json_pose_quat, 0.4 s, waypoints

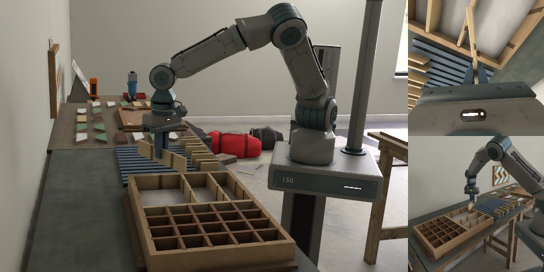R 365 -430 111, -2 -1 -100, 85 -53 -1, 8. Base. Camera 1538 -55 502, -94 -20 -26, -22 97 5
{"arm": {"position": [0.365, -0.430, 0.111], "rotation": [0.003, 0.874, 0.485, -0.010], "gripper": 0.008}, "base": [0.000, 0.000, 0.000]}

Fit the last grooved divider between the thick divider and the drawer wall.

{"arm": {"position": [0.463, -0.381, 0.098], "rotation": [0.004, 0.967, 0.253, -0.016], "gripper": 0.000}}
